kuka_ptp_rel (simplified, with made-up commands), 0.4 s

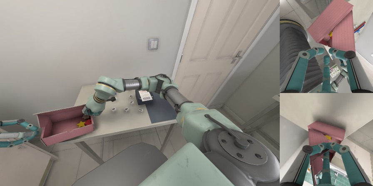R joints 75 27 -74 116 -144 88 84, 508 21 984, 36 46 -81, -89 44 -15, 0, tips 0 -6 146, 5 3 145, -11 6 148. L joints 77 64 -69 104 -90 84 -1, 485 241 1027, 11 -63 -77, 96 -14 25, 16, tips 0 16 146, 14 -7 146, -14 -7 147. Torso joints 369. Base. Camera 97 -42 1411, 63 -40 -66, -53 -85 0

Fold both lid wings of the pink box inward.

R: PTP_REL {A1 1.52, A2 2.96, A3 -1.34, A4 2.49, A5 -1.42, A6 3.07, A7 0.61}
R: GRIP(9.0)
L: PTP_REL {A1 13.58, A2 -6.40, A3 -2.73, A4 0.53, A5 -9.03, A6 14.05, A7 5.41}
L: GRIP(18.3)
